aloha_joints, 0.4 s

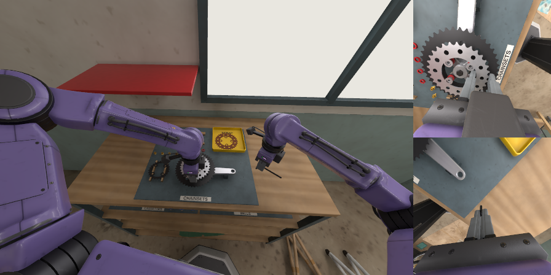R joints 79 41 108 108 -48 -129 -131, 470 -129 124, 0 0 -100, 89 -45 0, 4. L joints 136 33 42 125 -47 -67 6, 394 131 81, 0 1 -100, -99 -17 0, 29. Torso joints 731. Base. Head 13 46. Camera 129 18 598, 68 15 -72, 22 -98 0
[2.371, 0.569, 0.741, 2.177, -0.819, -1.162, 0.110, 0.31, 1.379, 0.707, 1.888, 1.878, -0.844, -2.257, -2.291, 0.04, 0.731, 0.000, 0.000, 0.000, 0.220, 0.800]

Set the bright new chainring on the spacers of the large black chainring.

[2.368, 0.566, 0.738, 2.178, -0.828, -1.154, 0.112, 0.00, 1.379, 0.707, 1.888, 1.879, -0.844, -2.257, -2.291, 0.00, 0.731, 0.000, 0.000, 0.000, 0.218, 0.801]
